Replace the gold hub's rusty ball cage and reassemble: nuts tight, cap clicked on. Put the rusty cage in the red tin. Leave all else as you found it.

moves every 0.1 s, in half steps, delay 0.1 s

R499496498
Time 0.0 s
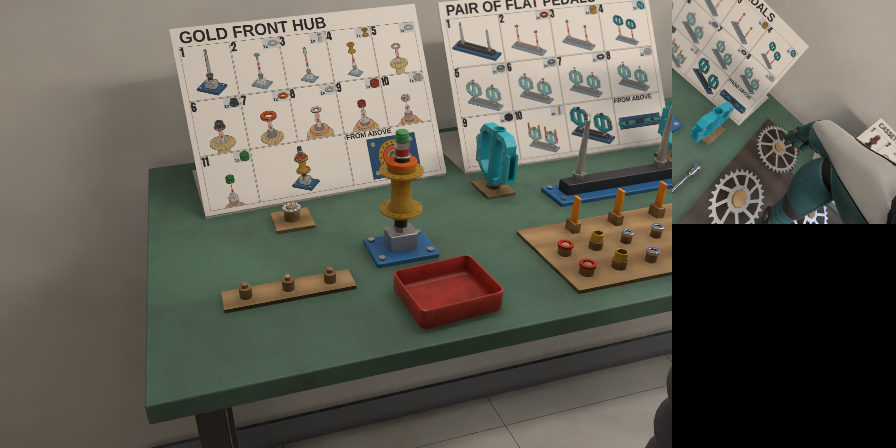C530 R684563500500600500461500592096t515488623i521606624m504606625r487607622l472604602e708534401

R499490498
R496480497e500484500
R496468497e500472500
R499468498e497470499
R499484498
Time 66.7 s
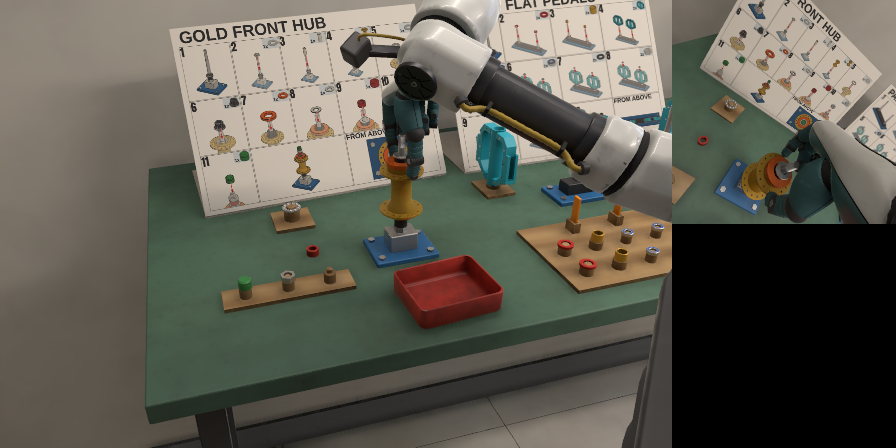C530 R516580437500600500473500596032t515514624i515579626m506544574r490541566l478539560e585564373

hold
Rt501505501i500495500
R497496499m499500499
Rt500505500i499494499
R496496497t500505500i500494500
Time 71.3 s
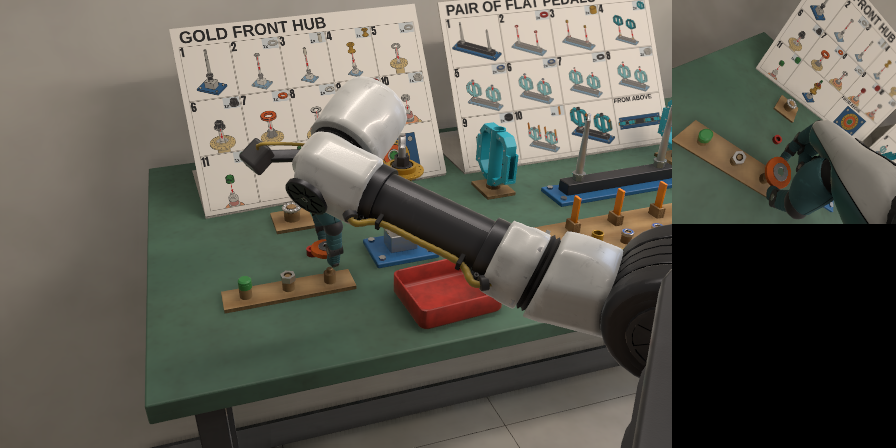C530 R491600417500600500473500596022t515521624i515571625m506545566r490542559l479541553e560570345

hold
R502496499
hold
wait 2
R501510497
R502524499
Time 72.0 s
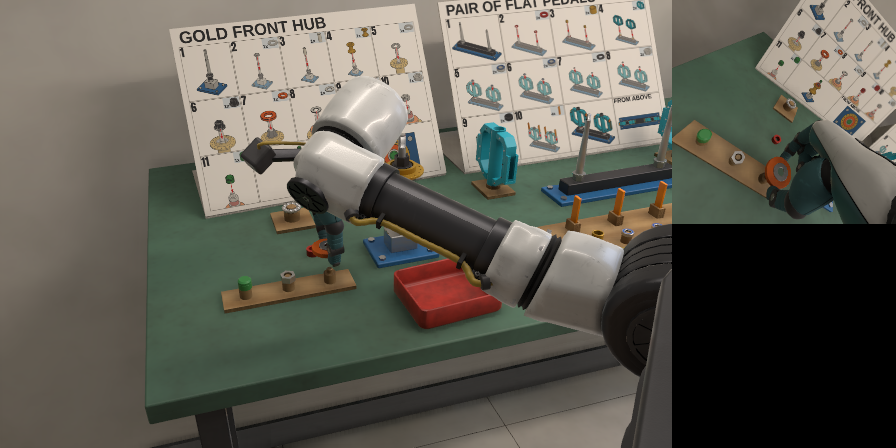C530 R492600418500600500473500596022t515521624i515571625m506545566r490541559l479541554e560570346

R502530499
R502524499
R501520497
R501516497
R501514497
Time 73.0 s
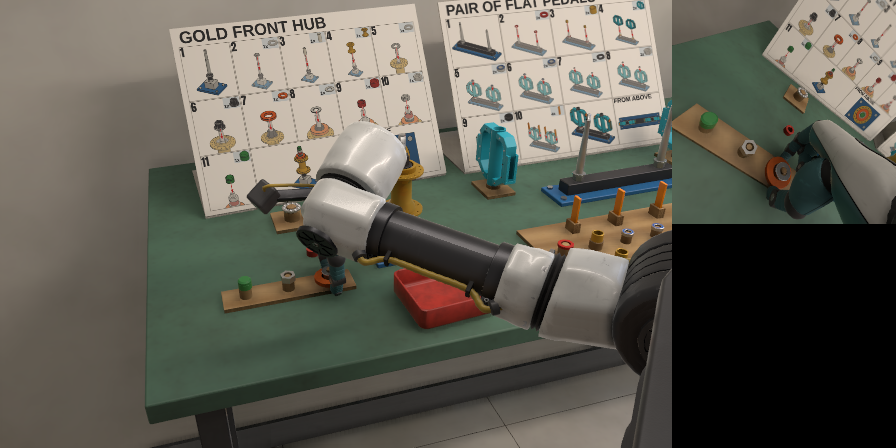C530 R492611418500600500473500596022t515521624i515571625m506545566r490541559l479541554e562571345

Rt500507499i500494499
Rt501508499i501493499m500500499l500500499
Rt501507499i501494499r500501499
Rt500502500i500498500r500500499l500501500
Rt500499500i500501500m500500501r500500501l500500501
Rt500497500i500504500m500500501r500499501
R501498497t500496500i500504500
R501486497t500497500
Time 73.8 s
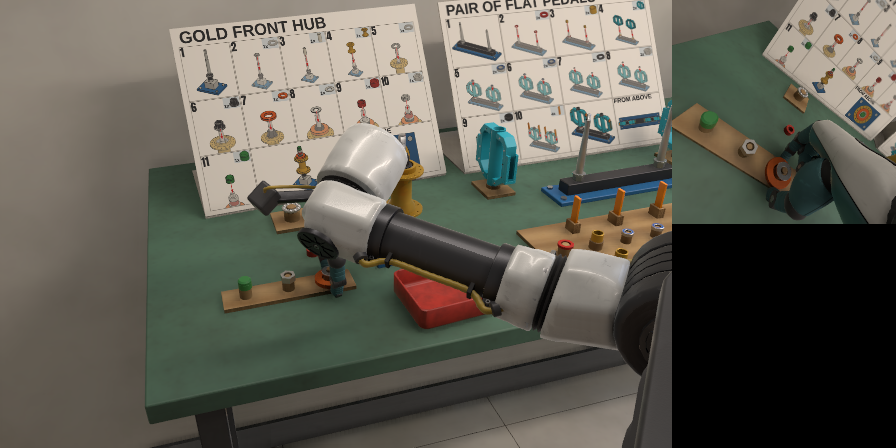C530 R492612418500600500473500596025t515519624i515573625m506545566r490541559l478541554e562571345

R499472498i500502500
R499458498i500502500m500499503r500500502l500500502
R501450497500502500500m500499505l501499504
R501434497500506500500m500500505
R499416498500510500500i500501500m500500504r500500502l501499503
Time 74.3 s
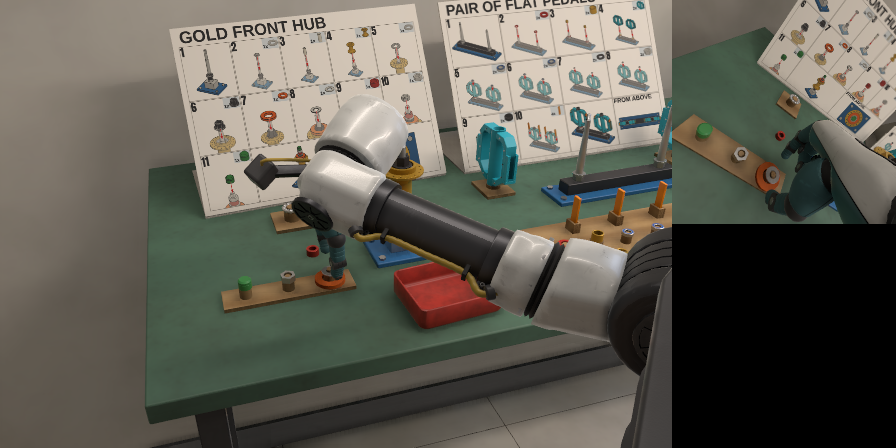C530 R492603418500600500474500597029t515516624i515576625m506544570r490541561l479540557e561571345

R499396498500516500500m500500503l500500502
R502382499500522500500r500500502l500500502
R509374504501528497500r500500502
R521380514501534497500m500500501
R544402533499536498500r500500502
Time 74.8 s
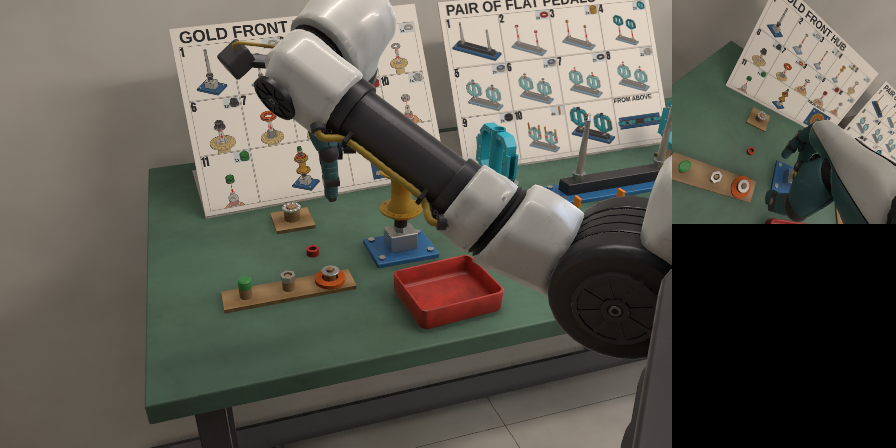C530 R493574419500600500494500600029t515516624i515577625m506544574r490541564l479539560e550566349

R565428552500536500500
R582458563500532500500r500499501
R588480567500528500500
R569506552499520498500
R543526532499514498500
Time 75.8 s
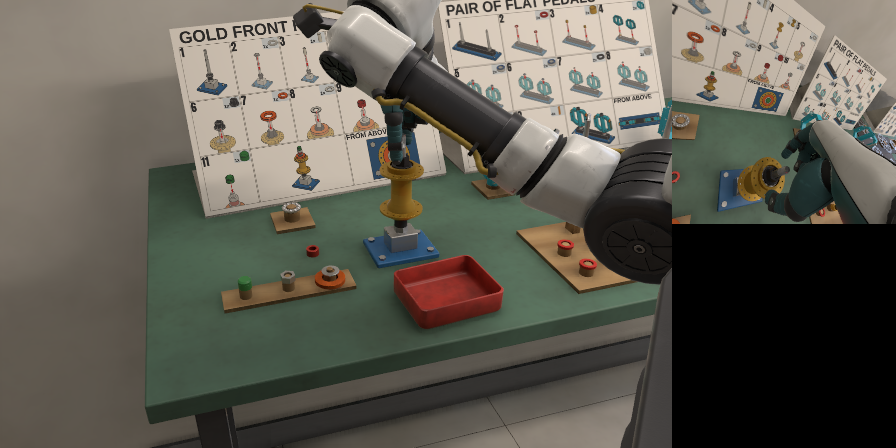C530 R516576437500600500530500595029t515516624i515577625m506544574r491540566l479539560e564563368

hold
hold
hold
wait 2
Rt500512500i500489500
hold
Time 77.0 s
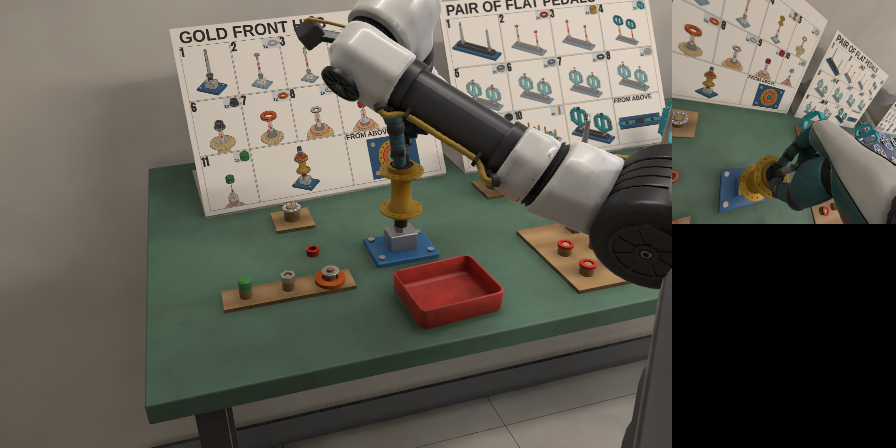C530 R516578437500600500530500595007t515531624i516562625m506544574r491540566l479539560e565564367

Rt501514496i502487496l501500497
Rt501514496i501487496m500500497r500500497
Rt501516495i501486495m500500497r500500497l501501498
Ri502485495m500500497l500500498
Rt501510497i501491497m500500497r499500497l500500498
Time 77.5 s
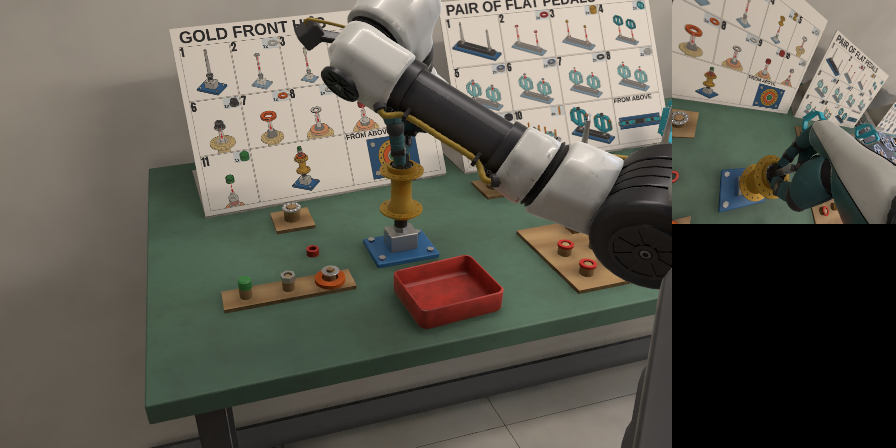C530 R516578437500600500530500595004t515533624i516559625m506544570r491540561l479540556e565564367

R501496497500494500500m500500497l500500498
R501496497500486500500m500500497r500501497l500501498
R501498497501476502500m500500497r500501498l500501498
R501498497501462502500
R501496497500432500500m500500497r500501499l500501498
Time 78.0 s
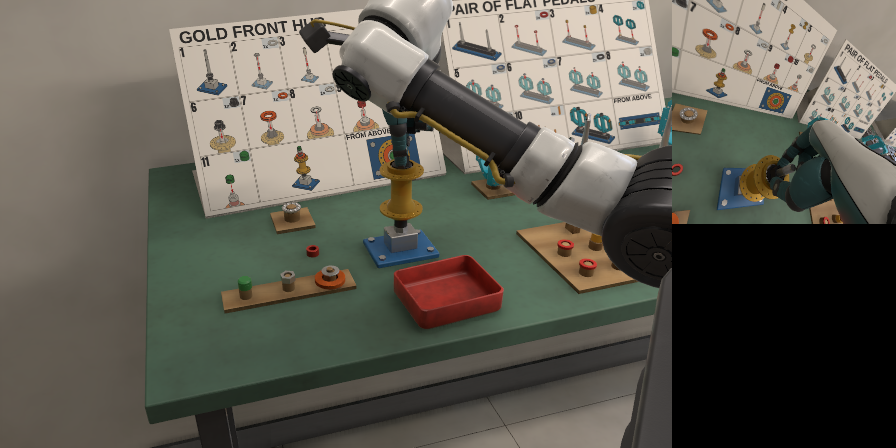C530 R516578437500600500517500598005t516532624i516560625m506544565r490541558l478541553e568565368

R500498500500404500500
R500498500500394500500t501511497i502490497m500501498r500501499
R501496497500392500500t501515495i502487495r499501499
R500496496499394503500t501518494i503484494
R498498496499396503500t500520493i503481492r499501499
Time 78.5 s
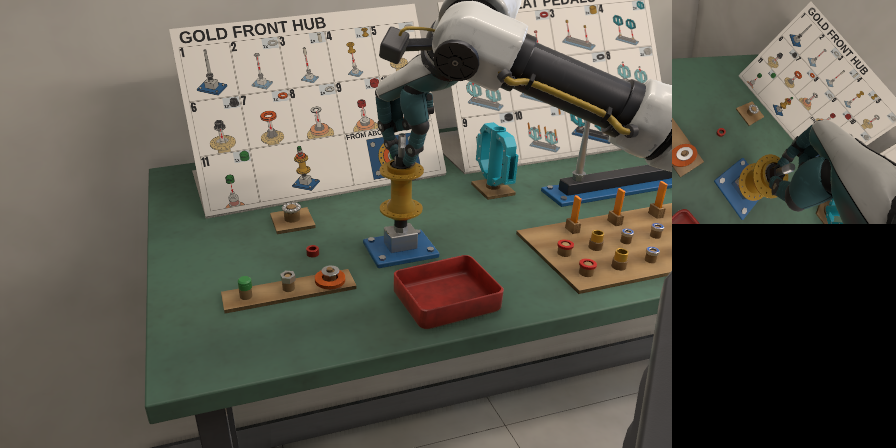C530 R516578437501600501434500575005t517533624i516560625m506545562r490542556l478542551e596557381

R499496498498404501500t500522492i504478491
R499496498498414501500i504477490
R499498498498420501500r500501500
R499498498498418501500
R501498497500418500500
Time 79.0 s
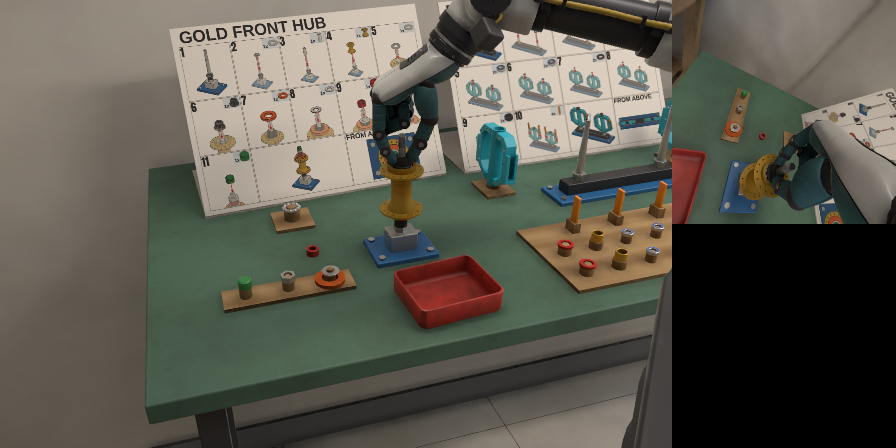C530 R516578437500600500400500502003t513535623i521559625m506545562r490543556l478542551e607538395

R501496497500414500500t507521492
R500498500500404500500
R499496498500404500500t510520493
R501496497500422500500t509519493i498479490
R501496497499446498500t509521491i498477489
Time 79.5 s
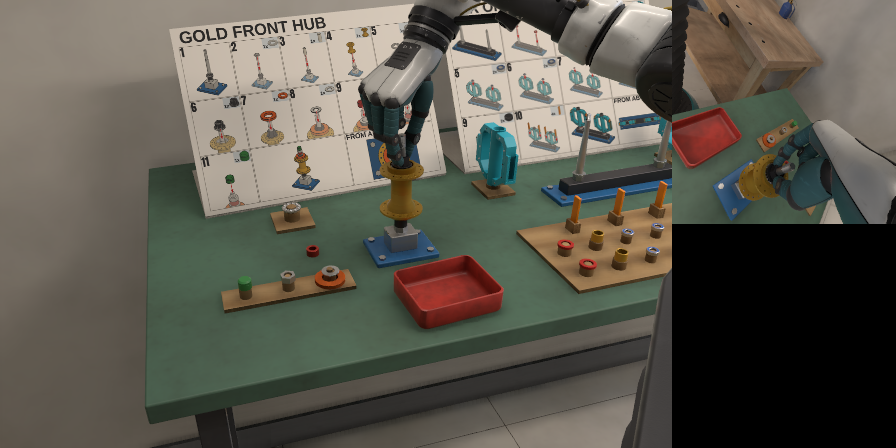C530 R516578437499600500426499433002t512535623i522559625m506545562r490543556l478542551e584540397

R503496496501474497500t508519493i499480492
R501496497502492499500i503480492
R503496496t502514495i503486495
Rt500510497i501489496
Rt500505499i501494498
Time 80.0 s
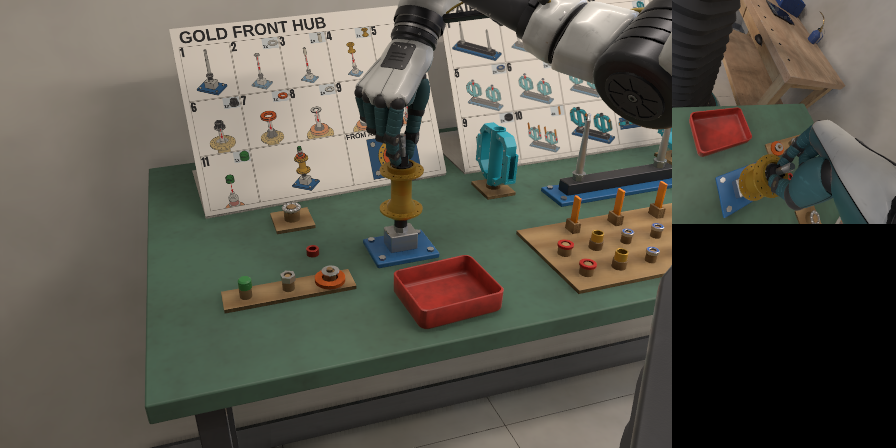C530 R516578437499600500445499417004t518534624i516560625m506545562r490543556l478542551e574539397

R503496496500502500500t500501500i500498500
R502498499500518500500t501499500i500501500
R503498501502558499500t501497500i500503500
R504498498502590499500t500494500i500505500m500500501r500499501l500500501
R504496495500596500500t498494500i499506500m500499505r500498503l500498504
R503496496499592503500t497496500i499506500m500497506r500497504l500499503
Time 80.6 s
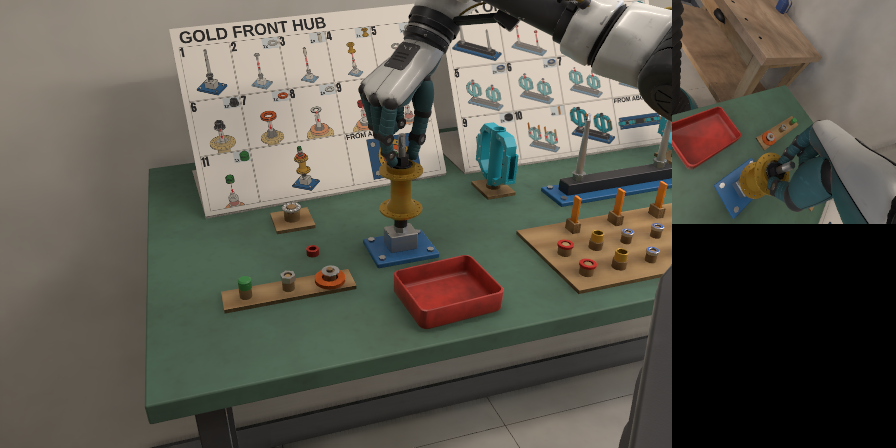C530 R516578438501600500424501435009t519531624i516563625m506545562r490543556l478542551e588541397

R498496496501588502500i499505500m500499505r500499506l501498505
R495496496501586502500i500501500m500498504l501500503
R495496496501582502500i500499500m500499504r500500502l500500503
R497498495501586502500t499500500i500498500r500500502l500500502
R498498496501588502500i500498500m500500502r500500502
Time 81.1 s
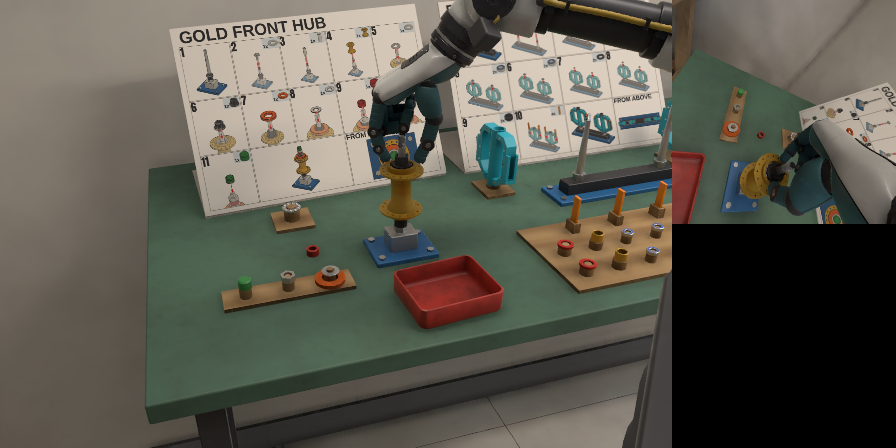C530 R516578437501600500402501521015t516526624i515570625m506542570r490541563l478540557e609539394

R499498498500592500500m500501502l501500501
R499498498500600500500r500500502l501500501
R497498499502606499500
R498498496501612497500m500501501
R497498495499614498500m500501501
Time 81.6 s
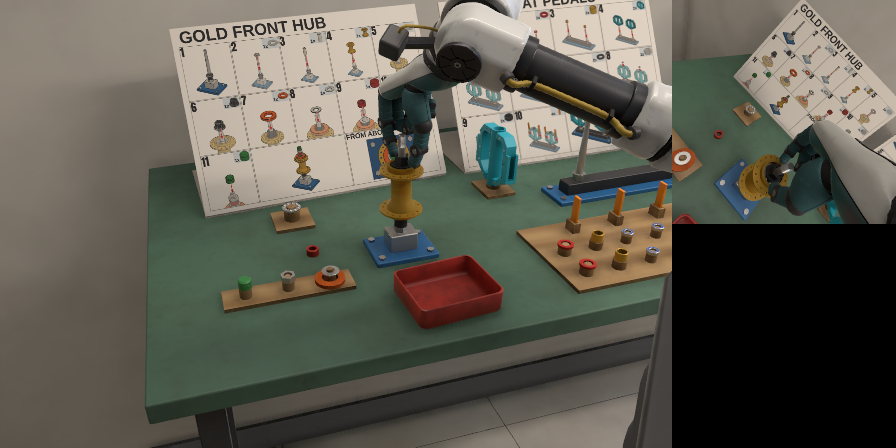C530 R517578438499600500446499584015t515526624i515568625m507543573r490541565l479540559e593560378

R497498495499612498500
R497498495498602496500
R498498496498580496500
R500498496500554496500
R500498496501526497500
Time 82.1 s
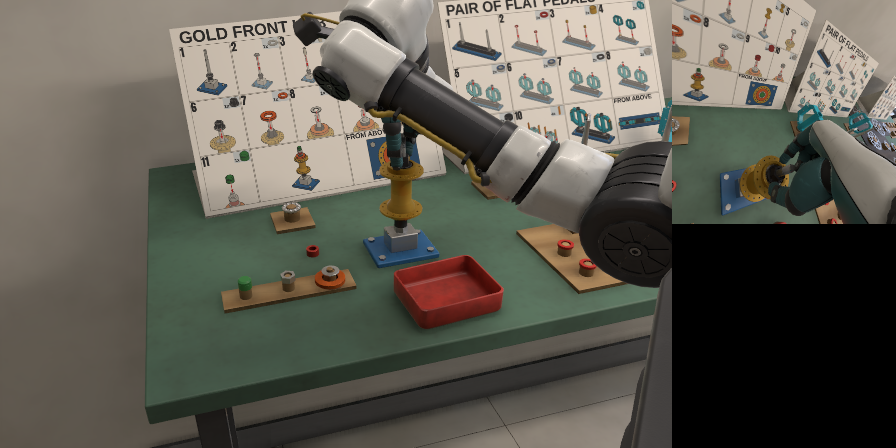C530 R516578437499600500545500589015t515526624i515568625m507544574r490540566l479540559e561563367

R497496495499508498500m499500501
hold
R498498496
Rt500509500i500495500
hold
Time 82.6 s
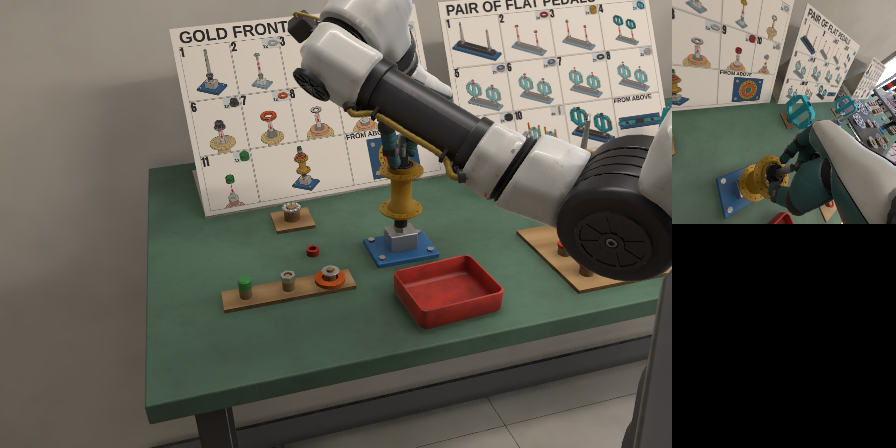C530 R516578437500600500556500583015t515526624i515568625m506544574r490540566l479540559e557562367

Rt500504500i500494500
Rt500498500i500494500
Rt500502499i500498499
R499498498500498500500t501508498i501494498m500500498r500500499l500500499
R499498498500496500500t501514496i502489496m501500497r500500497l500500497
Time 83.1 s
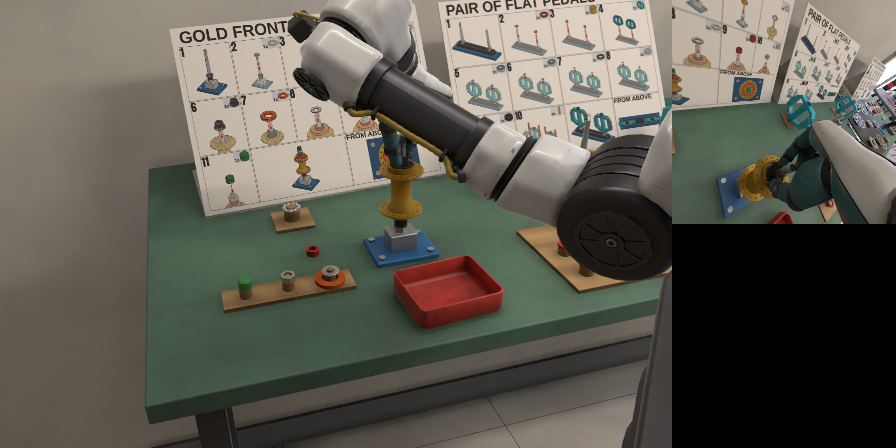C530 R516578437500600500555500583007t515530624i515561626m506544574r490540566l479540559e557561367

R499498498500488500500t502517495i503485495
R499498498500470500500m500500497r500500497
R499498498500444500500m500500497r500500497l501501498
R502496499500420500500t502516495m500500497l501501498
R502496499500400500500t502514495i501487495m500500497r500500497l501501498
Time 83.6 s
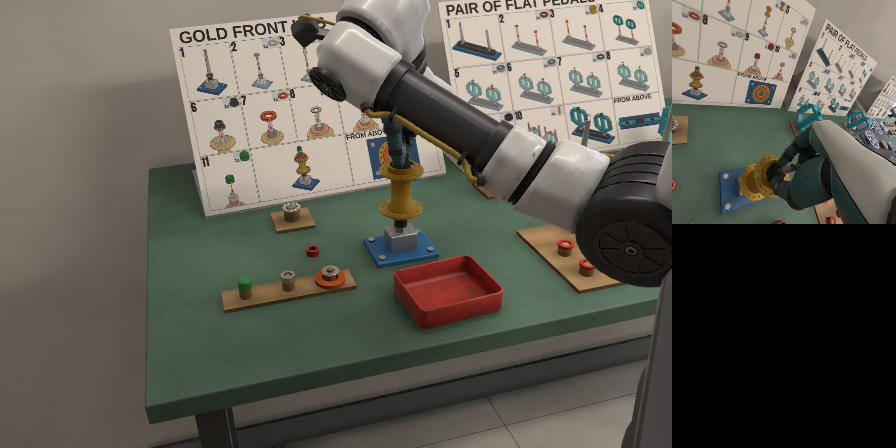C530 R516578437500600500541500591004t515533624i517560625m506544571r490540562l478540556e564564367

R500498500501392502500t502516495i501486495m500500497l500500498
R500496500501388502500t502516495m500500497r500501497l500500498
R501496497501390502500m500500497l500500498
R499498498500392500500m500500497r500501498l500501498
R499496498498398501500
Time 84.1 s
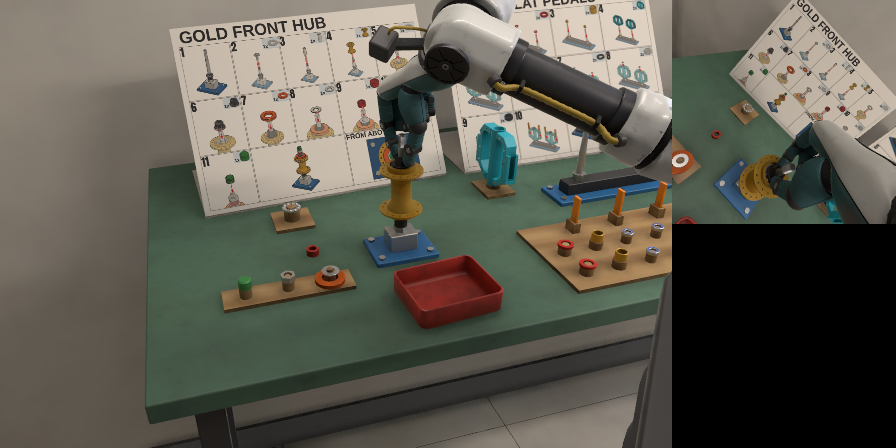C530 R516578437500600501441500581004t516533624i516560625m507544566r490541558l479541553e597557381

R499496498498408501500
R499498498498416501500i503485494m500501499r500501499
R499498498498418501500
R500498500498418501500
R500498500500418500500
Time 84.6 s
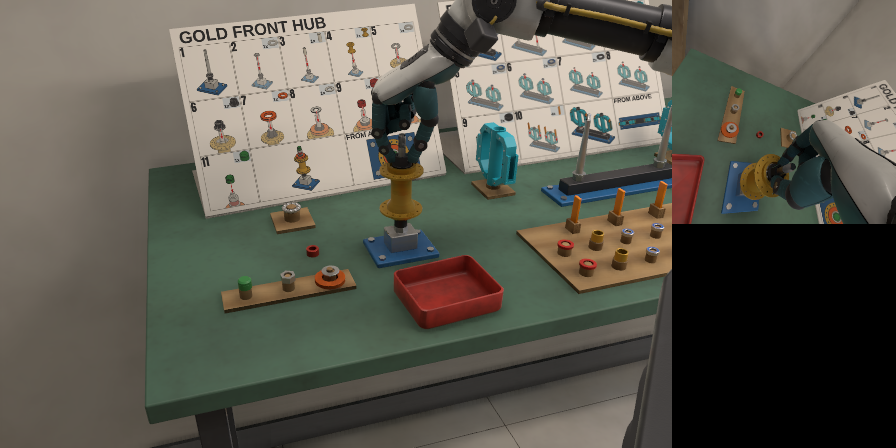C530 R516578437501600500400501509004t515534624i516561625m507545563r490542556l478542551e607538395

R500496500500412500500
R499496498500404500500
R499496498500406500500
R498496496500420500500
R500496496500444500500
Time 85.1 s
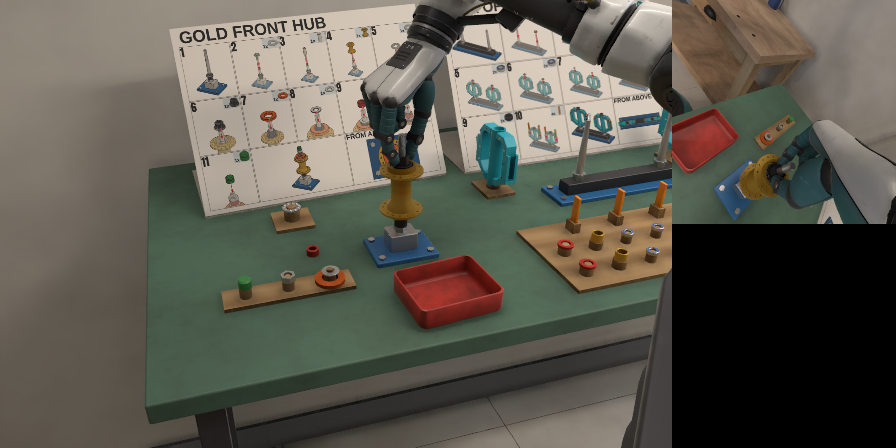C530 R516578437500600500426500433004t515534624i516561625m507545563r490542556l478542551e584540397

R500496496500474500500
hold
hold
R501496497502502499500t501512496i501488496
R501496497502512499500t500505499i500495499
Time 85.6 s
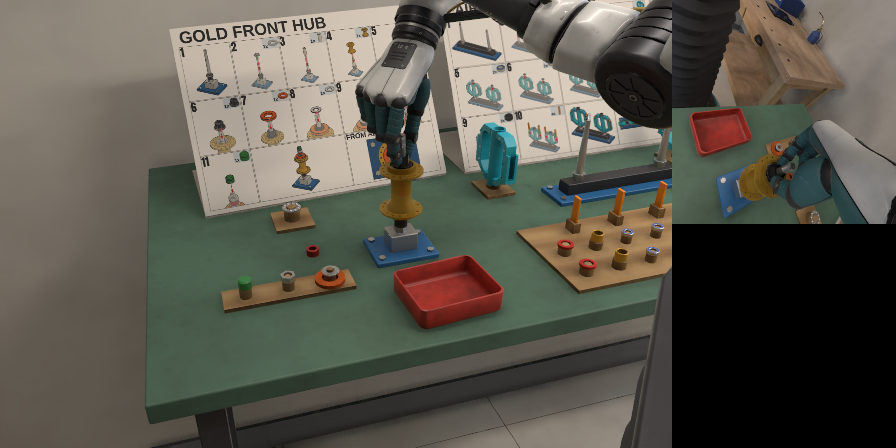C530 R516578437499600499445499417004t515534624i516561625m507545563r490542556l478542551e574539397

R502498499502548499500t500499500i500501500
R502498499502586499500t500497500i500503500
R504498498500596500500t500495500i500505500
R505496497499596503500
R503496496499592503500
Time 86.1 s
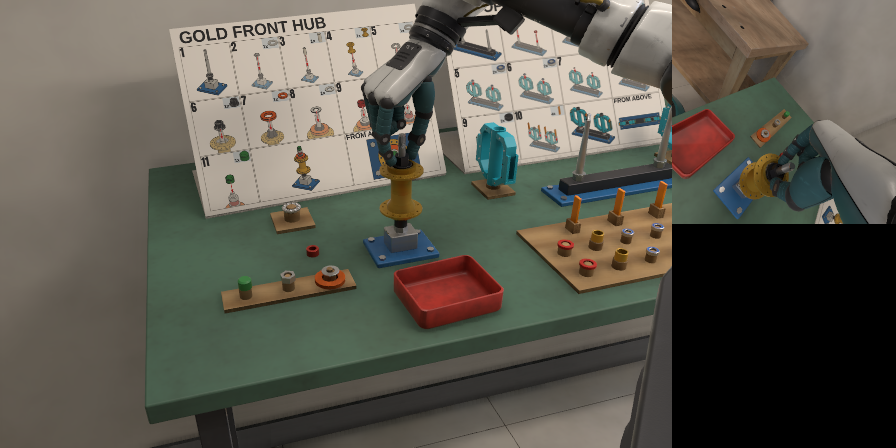C530 R516578438501600500411501454009t515531624i516564625m507545563r490542556l478542551e593540397

R500496496501586502500
R495496496501584502500t500498500m500499502r500499501l500499501
R495496496501584502500m500499505r500497503l500499504
R498498496500588500500t500498500i499501500m500500506r500499506l500499503
R499498498500590500500m500500506r500499505l501499505
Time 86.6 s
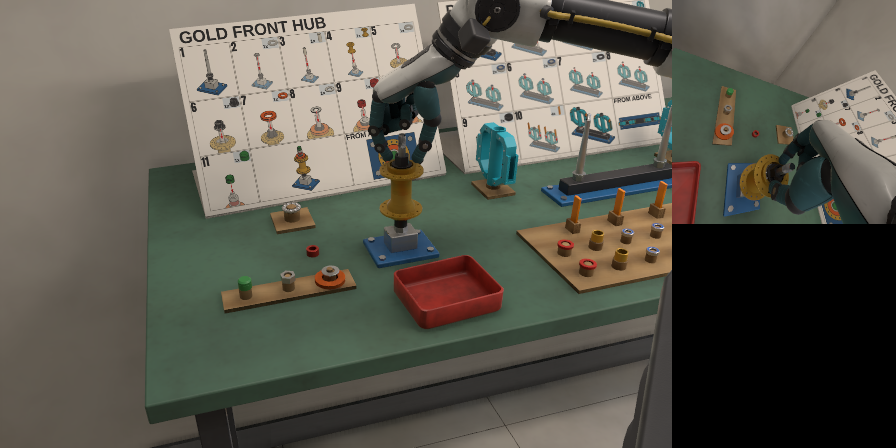C530 R516578437500600500406500534013t515527624i516566625m507545565r490541557l478541552e609540393

R500498500502598499500m500500503l501499504
R500498500501606497500m500500502r500500502l501499504
R498498496501610497500m500500502r500500502
R497498495501612497500r500500502
R497498495501612497500m499500502r500500502l500500501
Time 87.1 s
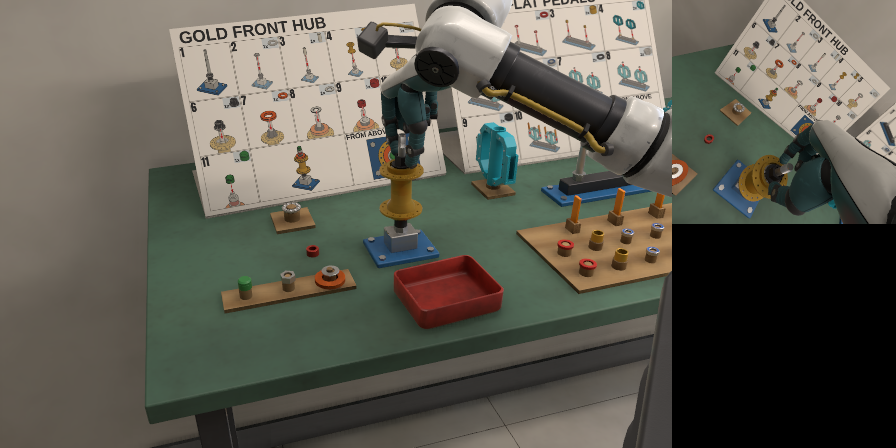C530 R516578438499600500471500596015t515526624i515567625m507544571r490540564l479539559e586562375

R498498496498606496500
R500498496498584496500m500500502r500500501
R500498496501558497500
R500498496501530497500m500499502
R500496496499510498500
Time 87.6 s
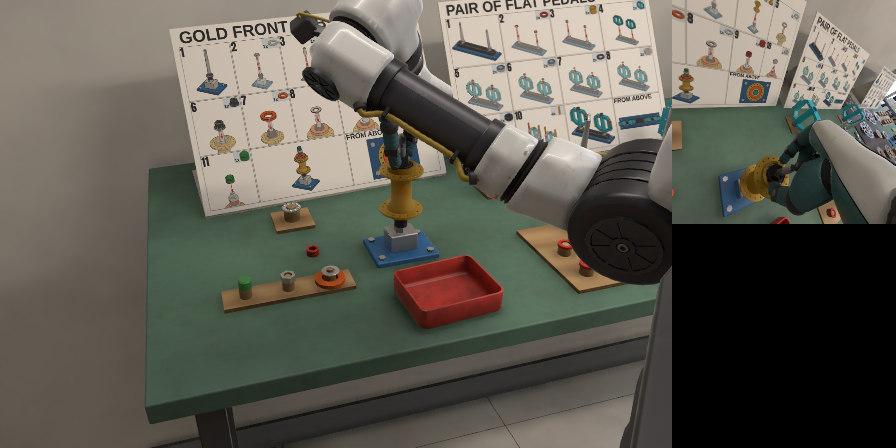C530 R516578437499600501552500586015t515526624i515567625m506544573r490540565l479539560e559562367

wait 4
R498498496
R498500496
hold
hold
Rt500501500
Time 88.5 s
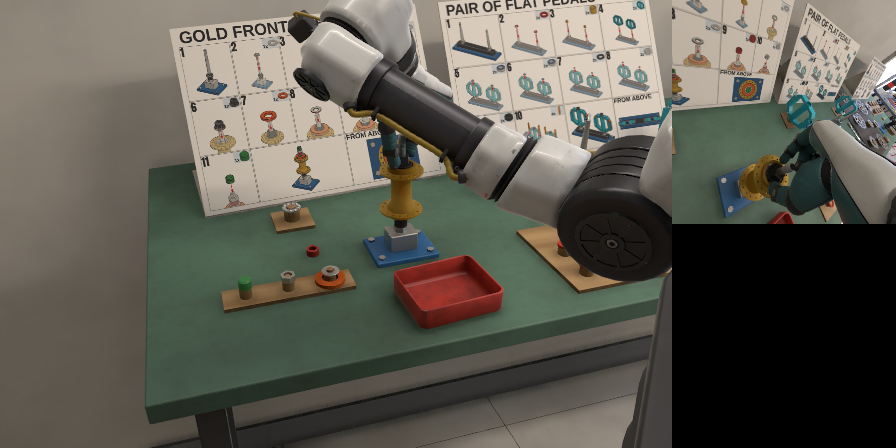C530 R516578437500600500556500583014t515526624i515567625m506543574r490540566l479539560e557562367

Rt500504500i501491500
hold
R499498498t500504500i500496500
Rt500504500
hold
R499498498500496500500t500504500
R499498498500488500500t500503499i500495499m500500499
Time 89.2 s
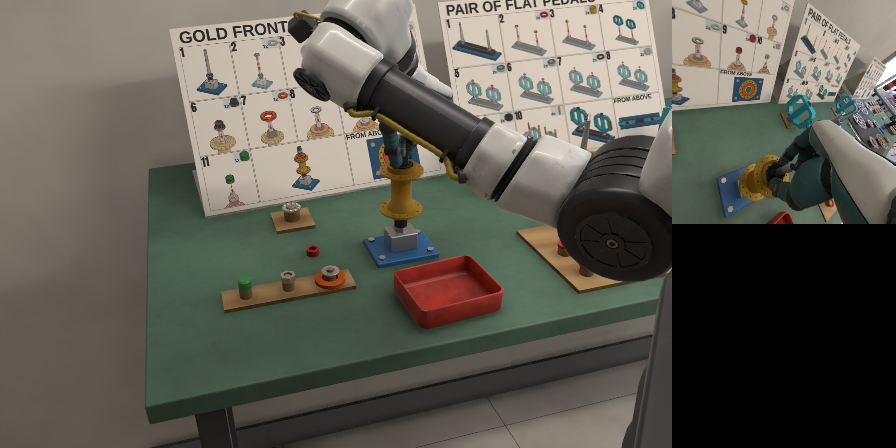C530 R516578437500600500556500583007t515531624i515562625m506543574r490540566l479539560e558562367

R499498498500478500500t501509497i502489497m500500497r500501498l500500498
R499498498500452500500t501515495i503483494r500500497
R499498498500426500500t501515495m500500497l501500497
R500498500500406500500t501513496i502486495m500500497r500500497
R500496500500394500500t501511497i502488496m500500497r500500497l501501497
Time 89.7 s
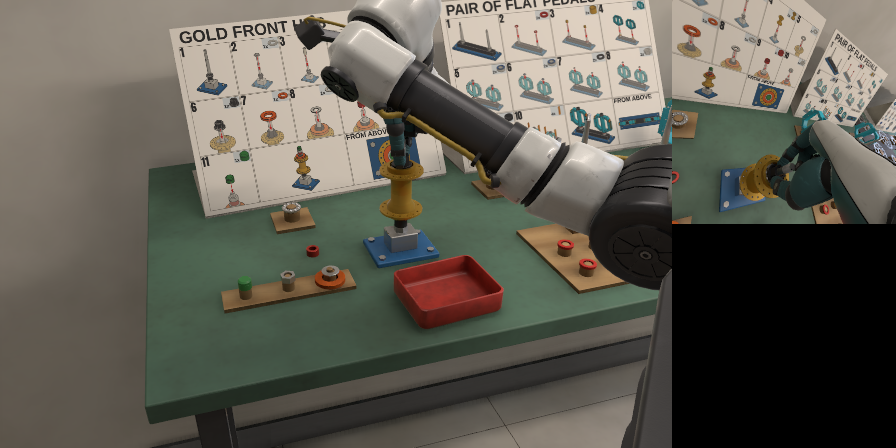C530 R516578437500600500524500597004t515533624i516560625m506544571r491540563l479539557e567564367

R499496498502390499500m500500497
R499496498501388502500t501514496i502487496m500500497r500500497l500500498
R499496498498392501500t502515495i502485495m500500497l500500498
R498496496498396501500t502516495m500500497r499501497l500500498
R498498496499406503500i503484494m500500497l500501498
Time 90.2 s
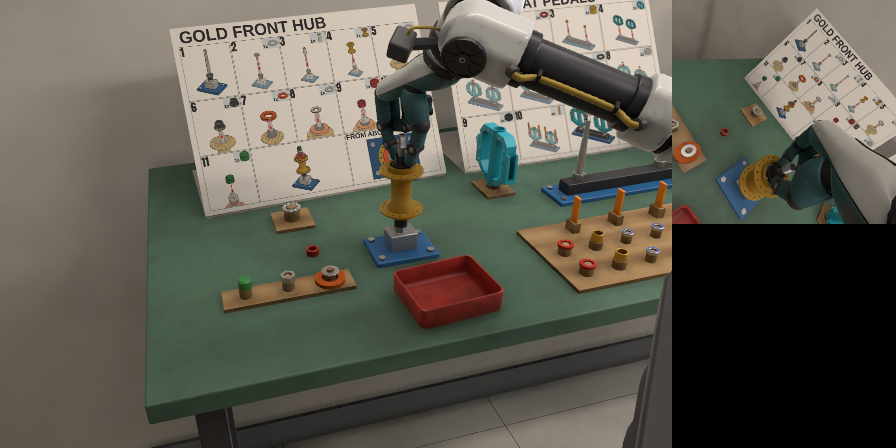C530 R516578437501600500430500571004t515533624i516560625m506544567r491540559l479540554e601553384

R499496498499414503500m500500497
R499496498498416501500
R499498498498418501500m500501499r500502499l500501499
R499498498500418500500
R499498498500414500500
